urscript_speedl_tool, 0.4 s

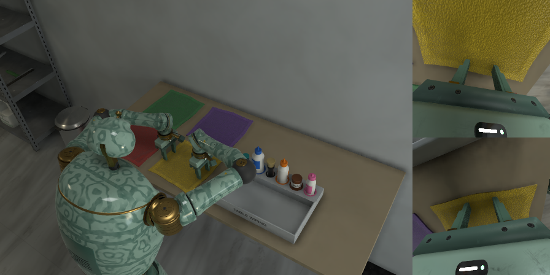R -122 1349 1166, 0 100 1, -62 0 -78, 50. L -284 1353 1296, -1 100 0, -63 0 -77, 50. Base. Camera 1379, -6 70 72, 100 8 0

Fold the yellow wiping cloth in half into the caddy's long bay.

speedl(in_tool([-0.006, -0.002, 0.020, 0.00, 0.00, 0.00]), a=5) # right
rq_move(139) # right
speedl(in_tool([0.001, -0.015, 0.014, 0.00, 0.00, 0.00]), a=5) # left
rq_move(139) # left
set_base([0.000, 0.000, 0.000])
